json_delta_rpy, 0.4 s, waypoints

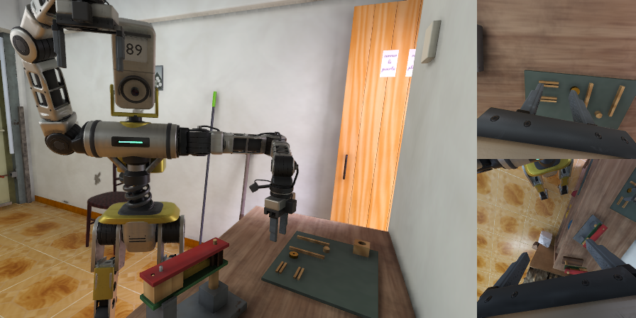R 341 -25 1410, 0 0 -100, 0 100 0, 110. L 295 462 967, -1 1 -100, -71 71 2, 50. Base. Camera 989 213 1311, -97 16 -17, 16 99 5

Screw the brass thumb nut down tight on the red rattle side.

{"left": {"position": {"x": -22.3, "y": 63.9, "z": -40.5}, "rotation": {"roll": -0.8, "pitch": -0.7, "yaw": 17.5}}, "base": {"forward": 0.0, "left": -0.1, "turn_left": 0.0}}
